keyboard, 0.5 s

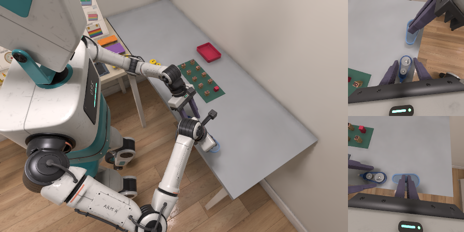R 163 784 365, 43 87 25, 51 0 -86, 7. L 93 799 469, 39 87 -30, -61 0 -79, 54. Base. Camera 866, 0 85 53, 100 0 0

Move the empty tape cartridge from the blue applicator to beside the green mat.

R> x7 L> d7 f12 s5
